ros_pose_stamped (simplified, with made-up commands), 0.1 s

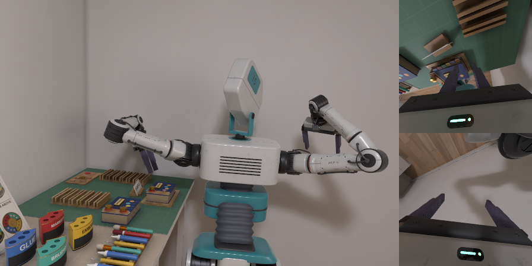R 152 -391 287, 46 -32 -82, 58 81 1, 128. L 204 414 104, -13 -42 -90, 96 -30 0, 41. Base. Camera -1213 108 561, 98 6 -17, 7 -100 6
right_pose: {position: {x: 0.1517, y: -0.3908, z: 0.2869}, orientation: {x: 0.293, y: 0.909, z: -0.087, w: 0.283}}
right_gripper: {position: 0.1280}
left_pose: {position: {x: 0.2040, y: 0.4138, z: 0.1036}, orientation: {x: 0.784, y: 0.579, z: -0.181, w: 0.131}}
left_gripper: {position: 0.0413}
base: {forward: 0.0000, left: 0.0000, turn_left: 0.000}

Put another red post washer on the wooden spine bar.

right_pose: {position: {x: 0.1518, y: -0.3907, z: 0.2870}, orientation: {x: 0.293, y: 0.909, z: -0.088, w: 0.283}}
left_pose: {position: {x: 0.2179, y: 0.4528, z: 0.1027}, orientation: {x: 0.704, y: 0.678, z: -0.152, w: 0.146}}
base: {forward: -0.0001, left: 0.0000, turn_left: 0.000}
